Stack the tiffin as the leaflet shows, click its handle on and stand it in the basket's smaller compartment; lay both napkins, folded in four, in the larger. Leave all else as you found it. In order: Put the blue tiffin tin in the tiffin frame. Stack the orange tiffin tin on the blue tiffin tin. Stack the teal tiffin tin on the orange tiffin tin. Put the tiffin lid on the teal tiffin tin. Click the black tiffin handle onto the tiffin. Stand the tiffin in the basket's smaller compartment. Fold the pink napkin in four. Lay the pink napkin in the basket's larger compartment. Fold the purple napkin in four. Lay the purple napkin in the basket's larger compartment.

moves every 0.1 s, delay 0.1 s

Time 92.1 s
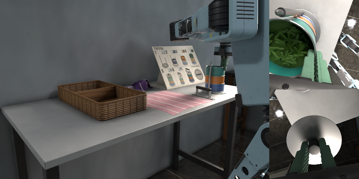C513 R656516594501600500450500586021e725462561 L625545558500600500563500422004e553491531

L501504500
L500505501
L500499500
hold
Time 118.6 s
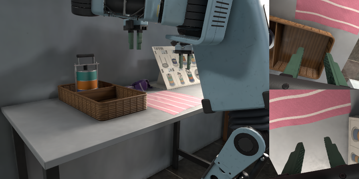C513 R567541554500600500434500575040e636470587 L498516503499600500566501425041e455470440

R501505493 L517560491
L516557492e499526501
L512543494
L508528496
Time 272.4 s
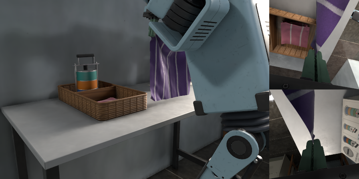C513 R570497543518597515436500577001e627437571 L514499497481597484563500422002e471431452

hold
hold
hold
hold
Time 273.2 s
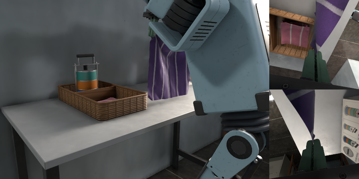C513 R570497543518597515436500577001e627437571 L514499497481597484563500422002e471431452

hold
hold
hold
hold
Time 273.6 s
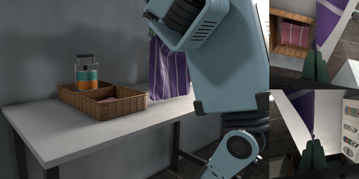C513 R570497543518597515436500577001e627437571 L514499497481597484563500422002e471431452

hold
hold
hold
hold
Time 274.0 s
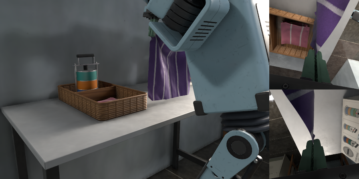C513 R570497543518597515436500577001e627437571 L514499497481597484563500422002e471431452

hold
hold
hold
hold
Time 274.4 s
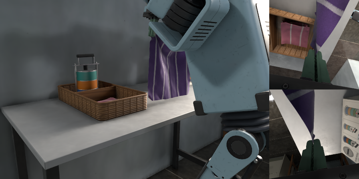C513 R570497543518597515436500577001e627437571 L514499497481597484563500422002e471431452

hold
hold
hold
R498505503 L498505502
R495510506 L495510505
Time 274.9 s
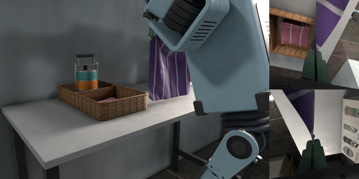C513 R569497543518597515436500577001e627437571 L514499497481597484563500422002e471431453

R490517510500501500500 L491517510
R486522515 L487522515
R484526519 L483525519
R482526522e488511505 L480525522501500500500
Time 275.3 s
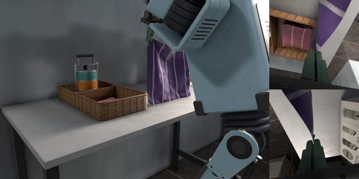C513 R566503547519597515437500578001e624441573 L511505501481597484563500423002e469435456

R480523524501500500500 L479522525e498513511
R479519526 L478518526
R478514527 L478513527
R477512528 L477511527
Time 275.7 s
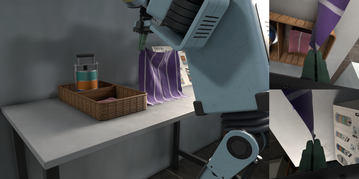C513 R557513557519597515437500578001e618446575 L502515512481597485563500423002e468441460

R477509527 L476509527
R477509527 L477510527e503510513
R477513527e483509500 L477513527e504504507
R478519528e481511500 L477518527e503517515
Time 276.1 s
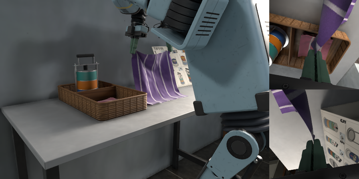C513 R548517569519597515437500578001e611451577 L492519524481597484563500422002e468447466

R477525528e479515500 L477525528e502525518
R477533527e477522501 L477534528500499500500e504529520
R479534524e478522500 L479533526
R483533520e480520499 L483532521
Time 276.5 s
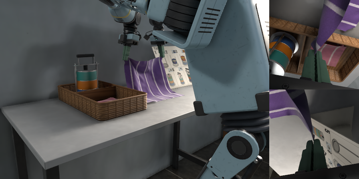C513 R537530583519597515437500578001e600460577 L481532537481597484564500423002e471459475

R491529511 L490529511
R499524501 L499524502
R509520490500499500500 L509520490
R516518481 L516518481
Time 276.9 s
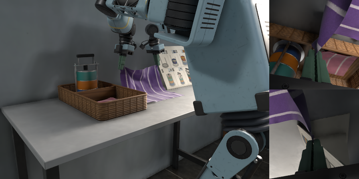C513 R533540587519597515437500578001e597465577 L478542541481597485564500423002e472465478

R521514475 L521515475e492497491
R523512473 L523512473e493495491
R519508478 L519508478e495496493
R513505485 L512505485e497498496
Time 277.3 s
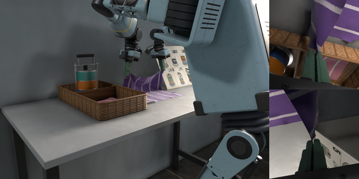C513 R541547577519597515437500578001e602466579 L486549531481597485564501423002e468465474

R506503492 L506503492
hold
R500500500
hold
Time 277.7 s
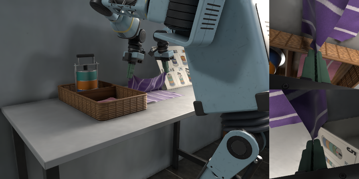C513 R545549573519597515437500578001e604466580 L489550527481597485564500423002e468464473

hold
hold
hold
hold
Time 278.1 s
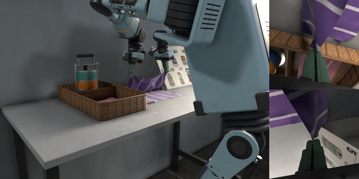C513 R545549573519597515437500578001e604466580 L489550527481597485564500423002e468464473

hold
hold
R503504496502500502500 L502505497502501501500
R506509490504500504500 L505509494505501502500
R511515484506500507500e507501502 L510515488508501504500
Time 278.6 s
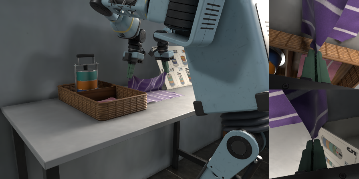C513 R546550572517597517437498578001e605466580 L490552526480597487563502422002e467464473

R514520478507500510500e507504502 L513519484511501506500
R517523475508501511500e507507503 L515523482512502507500
R517524474509501512500 L516523482513502506500
R517524474509500512500 L516524481513502506500
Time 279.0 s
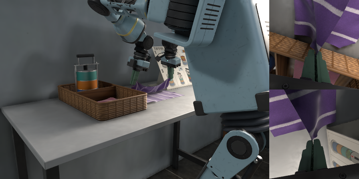C513 R551557563506596526439483577001e607468581 L495559520473596501561518423002e466464472

R516523474508500511500e501533503 L516523481512502506500
R515521476507500509500e500536502 L515521483510502505500
R515520480506500507500 L513519484508501504500e500524505
R513518484504500505500e499528499 L510517485505501503500e496530500
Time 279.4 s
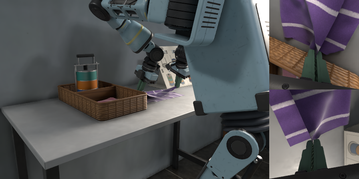C513 R558567552492592538443464574001e607480582 L501569512466592518556535425002e467469474

R511515488503500503529e504529499 L507516486503500502528e497526500
R509509492e504520499 L505509490502500502500
R508506493 L506505492501500501500
R506501493 L506501493
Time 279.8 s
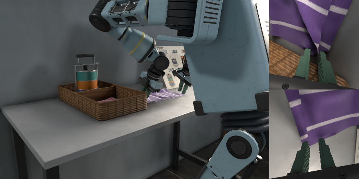C513 R563574547487590543446458573030e608491581 L505575506463590524555542427030e467479475

R505497493 L505498493
R506492492499500499500 L506492492498500499500
R507485493496500497510 L507485492496500497510
R505476499492500495500 L503476496493500493500
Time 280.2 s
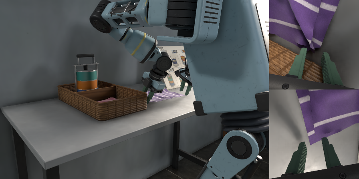C513 R565572544488590542445459573030e607491581 L507574503463590523555541427030e467479475

R500471506488500493500 L498471502490500490500
R493470515485500493500 L490470511490501487500
R487472524483499494500 L484472518491501485500
R483473529482499496500 L480474521492501484500
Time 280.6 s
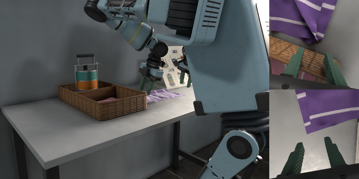C513 R565559547496597524442478578040e621477584 L506561505478597510559521422040e460467464

R483474529483499497500 L480476521493501485500
R487480522487499498500 L484481517495501488500e494496487
R491487515492499498500 L490487512497501491500e497498493
R496494507496500499500 L495494506
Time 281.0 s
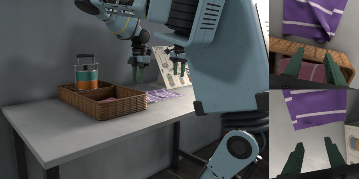C513 R559550557499600504440496580040e628473583 L499552513496600501561503420040e456464458

R499498502 L498498501
hold
hold
R500502494500504500525 L499502506499505500526
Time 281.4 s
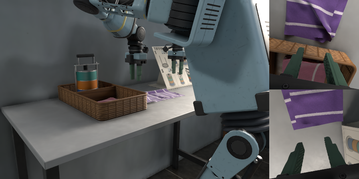C513 R558548559500600500440500580040e628472583 L498550514500600500560500420040e456464457

R500505488500510500500 L498504514499510500500
R499508479501518500500e487500500 L499508525499518500500
R498510471501524500500e481501500 L499510533500524500500
R495512466500529500500e475505499 L501512538500529500500
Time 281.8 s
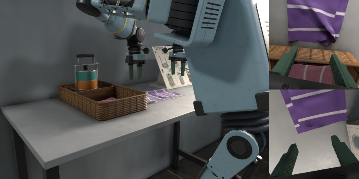C513 R558550554500600500452500588065e625473583 L497552520500600499548499412066e458467461

R492514466500532500500 L503513540500532500500
R486513468501534501500 L508513538500534500500
R482513470501534501500 L513514535500534500500
R478513475500533501500e465513493 L517514530501533500500e522515526
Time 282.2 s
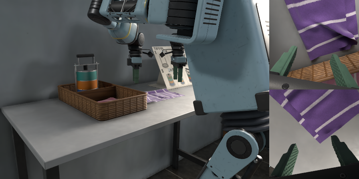C513 R554556540500600500496500600065e613477583 L499558536500600499503499400066e466474473

R476513480500533501500e467512492 L519514526501533500500e522513523
R475513486501534501500e470514491 L521513521500533500500e521513520
R473513490501533501500e474515490 L522513516500533500500e520513517
R475513494500531501500e479514491 L521512511501531500500e516512512
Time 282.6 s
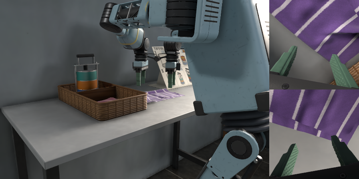C513 R542562531500600501550499587065e595484579 L508564548500600499450499413066e478482485

R477511497500528501500e483511492 L519511508501528499500e513510509
R483509499500521501500 L514509504500521500500
R489505500500513501500 L509506502500513500500
R494502500500506500500 L505502501500507500500
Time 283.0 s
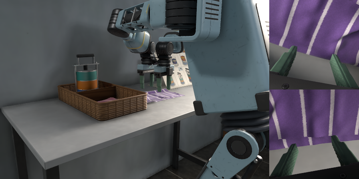C513 R533566530500600500578500563065e590488576 L515569551500600499422499437066e482485488

R498501500500502500500
L500500500
hold
L500501500
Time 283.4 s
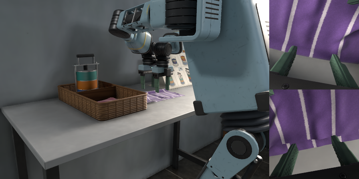C513 R532567530500600500580500560065e589488576 L516569551500600499420499440066e483486488

R500504500 L500505501
R500509500500501500500 L501509502
R500516501 L503515503501501500500
R500519501500502500500 L503519504501502500500
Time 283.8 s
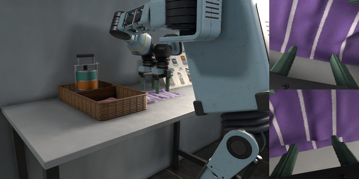C513 R532569530500600500580500560065e589490576 L517572552500600499420499440066e483487488

R500517501 L503518504
R500512501 L502512503
R500506500 L501506501
hold
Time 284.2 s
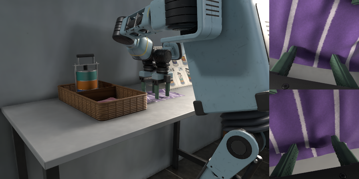C513 R532576530500600500581500558065e589494575 L518578553500600500419500441066e486492490

hold
hold
R500501500500501500500 L500500500500501500500
R500502500 L500502500
R500503500 L500504500
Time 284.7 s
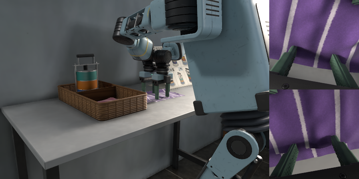C513 R532576530500600500582500558065e589494575 L518578553500600500419500442066e486493490

R500504500 L500504500
L500505500
hold
hold
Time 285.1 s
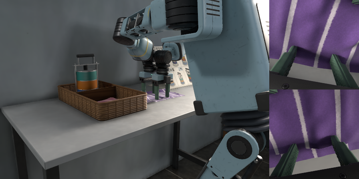C513 R532577530499600500582501558065e589495575 L518579553500600500418500442066e486493489

R501504500500500499490 L500504500500500500490
R501503501500500499490 L500504500500500500490
R501503501501501499490 L500504500500501500490
R501503501501500499490 L500503500500500500490
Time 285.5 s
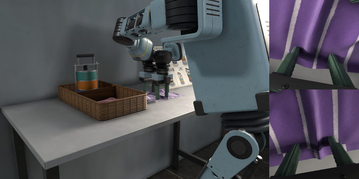C513 R532577530499600499582501558053e590495575 L518579553500600500418500442056e486493489

R501503501501499499490 L500503500500499500490
R501503501500500499490 L500503500500500500490
R501503501500501499490
R501503501500500499490 L500503500500500500490
